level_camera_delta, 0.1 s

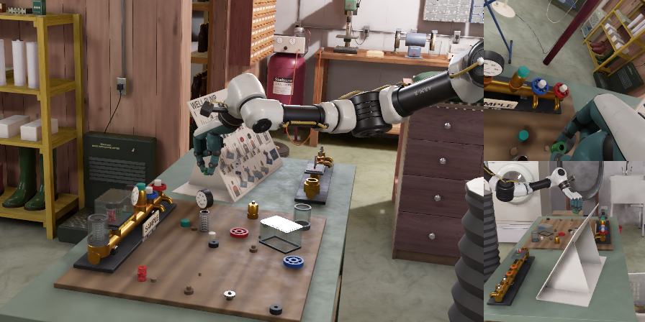R -64 434 1415, 0 100 0, -71 0 70, 2, tips 15 35 124, 16 58 125, 7 45 63, -10 42 56, -22 42 51. Base. Camera 1482, 1 28 96, 100 -4 0

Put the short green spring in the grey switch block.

R501500500500500500498t502511497i502489496m500499500r500500500l500499500 B479489439
